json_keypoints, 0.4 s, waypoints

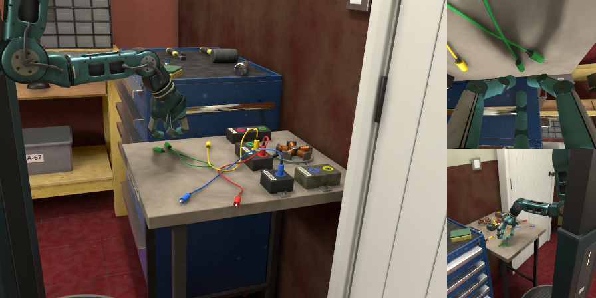R 293 197 860, -6 58 -81, -90 32 29, 22, tips 0 -19 152, 17 10 152, -17 10 153. Base. Camera 338 -949 1246, 9 93 -36, 100 -9 3
{"arm": {"points": [299.9, 127.0, 957.1, 312.5, 189.7, 853.4, 274.2, 203.4, 865.7], "thumb": [0.0, -19.5, 152.2], "index": [16.9, 9.7, 152.4], "middle": [-17.0, 9.8, 152.7]}, "base": [0.0, 0.0, 0.000]}

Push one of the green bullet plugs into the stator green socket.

{"arm": {"points": [309.7, 145.9, 940.2, 315.3, 204.1, 833.2, 275.3, 213.1, 844.5], "thumb": [0.0, -19.6, 152.2], "index": [16.5, 9.6, 151.7], "middle": [-16.9, 10.2, 152.8]}}
